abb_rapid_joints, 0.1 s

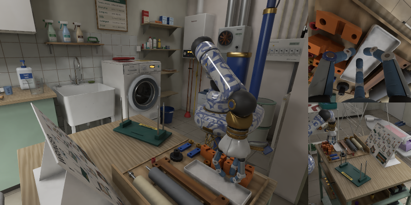R joints -1 52 47 90 -43 57 64, 501 267 46, -1 0 -100, 100 -6 -1, 22, tips 0 -19 146, 16 9 146, -16 9 146. Torso joints 567. Base. Camera 999 416 444, -66 -68 -30, -72 69 1
MoveAbsJ [-0.6,52.4,46.7,90.4,-43.2,56.9,64.2], vmax, fine, tool0;
g_MoveTo 21.5;
Set_thumb [0.0,-19.1,146.3];
Set_index [16.2,9.0,146.1];
Set_middle [-16.2,9.0,146.1];
Set_torso [567.0];
Set_base [0.0,0.0,0.0];

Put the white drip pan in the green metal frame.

MoveAbsJ [-1.3,53.5,45.4,90.5,-43.8,55.4,65.1], vmax, fine, tool0;
g_MoveTo 21.9;
Set_thumb [0.0,-18.6,146.0];
Set_index [16.5,9.2,146.2];
Set_middle [-16.5,9.2,146.2];
